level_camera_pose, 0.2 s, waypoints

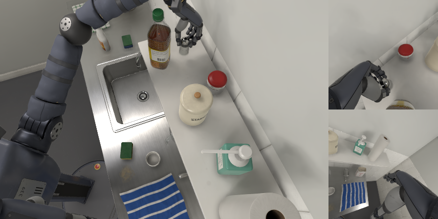R -185 442 -28, 0 100 0, 95 0 -33, 96, tips 15 -12 123, 21 106 124, 4 106 125, -13 107 122, -28 104 102. L 67 594 504, -17 95 -25, -97 -20 -11, 25, tips 16 -26 124, 22 -65 125, 4 -66 126, -12 -60 122, -28 -62 109. Camera 1176, -1 92 39, 100 1 0
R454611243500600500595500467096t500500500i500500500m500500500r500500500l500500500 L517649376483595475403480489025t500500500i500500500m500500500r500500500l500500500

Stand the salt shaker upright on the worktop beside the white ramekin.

L517642369480595477402480499010t501483495i499510497m500507497
